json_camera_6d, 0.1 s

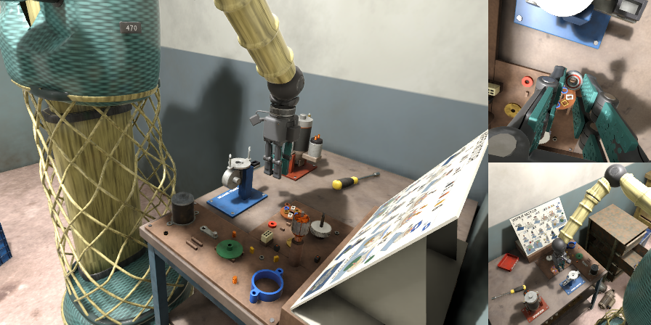R 88 15 823, -5 90 43, 66 -30 69, 20. Base. Camera 490, 6 -90 -43
{"arm": {"position": [0.088, 0.015, 0.823], "rotation": [-0.753, -0.316, 0.577, 0.657, -0.300, 0.692], "gripper": 0.020}, "base": [0.000, 0.000, 0.000]}

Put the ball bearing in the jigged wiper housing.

{"arm": {"position": [0.032, -0.020, 0.827], "rotation": [-0.752, -0.326, 0.573, 0.657, -0.295, 0.694], "gripper": 0.000}, "base": [0.000, 0.000, 0.000]}
